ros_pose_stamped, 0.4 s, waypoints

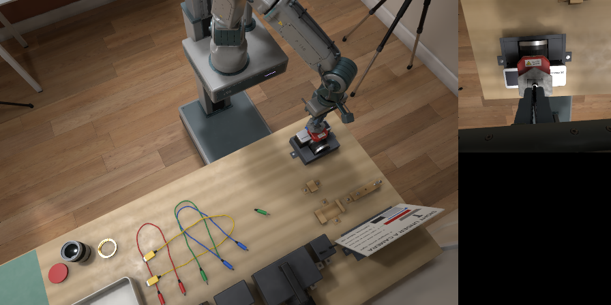R 508 90 991, 0 1 -100, 3 -100 -1, 4. Base. Camera 820 -374 1841, -37 17 -91, 46 89 -2
pose: {position: {x: 0.5075, y: 0.0898, z: 0.9911}, orientation: {x: -1.000, y: -0.015, z: -0.001, w: 0.007}}
gripper: {position: 0.0044}
base: {forward: 0.0000, left: 0.0000, turn_left: 0.000}

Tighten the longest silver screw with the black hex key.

pose: {position: {x: 0.5075, y: 0.0901, z: 0.9902}, orientation: {x: -0.997, y: 0.079, z: -0.001, w: 0.007}}
gripper: {position: 0.0005}
base: {forward: 0.0001, left: 0.0000, turn_left: 0.000}
